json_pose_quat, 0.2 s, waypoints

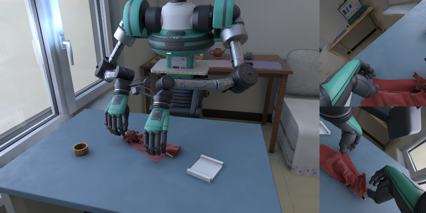R 460 -120 45, -1 5 -100, 100 0 -1, 15, tips 15 33 123, 21 62 125, 4 63 125, -12 64 122, -28 66 109. L 536 26 38, -1 -1 -100, -100 0 1, 25, tips 15 -27 125, 21 -66 125, 4 -67 125, -12 -68 121, -28 -70 109. Base. Camera 1180 264 478, -88 -29 -39, -30 95 -3
{"right": {"position": [0.460, -0.120, 0.045], "rotation": [0.022, -0.707, -0.707, -0.014], "gripper": 0.015, "thumb": [0.015, 0.033, 0.123], "index": [0.021, 0.062, 0.125], "middle": [0.004, 0.063, 0.125], "ring": [-0.012, 0.064, 0.122], "little": [-0.028, 0.066, 0.109]}, "left": {"position": [0.536, 0.026, 0.038], "rotation": [0.007, 0.708, -0.706, -0.001], "gripper": 0.025, "thumb": [0.015, -0.027, 0.125], "index": [0.021, -0.066, 0.125], "middle": [0.004, -0.067, 0.125], "ring": [-0.012, -0.068, 0.121], "little": [-0.028, -0.070, 0.109]}, "base": [0.000, 0.000, 0.000]}

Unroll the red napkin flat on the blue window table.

{"right": {"position": [0.461, -0.121, 0.042], "gripper": 0.017, "thumb": [0.015, 0.031, 0.124], "index": [0.021, 0.063, 0.125]}, "left": {"position": [0.537, 0.026, 0.034], "rotation": [0.007, 0.708, -0.707, -0.001]}}
